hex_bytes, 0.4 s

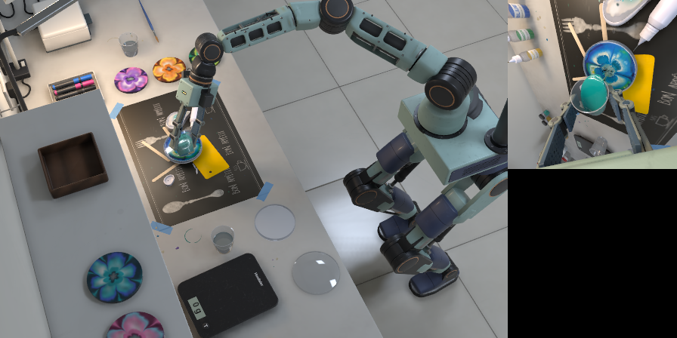R -231 1643 1247, -30 83 -47, 67 53 52, 56. Camera 1732, -2 82 57, 100 2 0

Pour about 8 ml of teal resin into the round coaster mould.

7FB7FC8037CC8577CF9D7
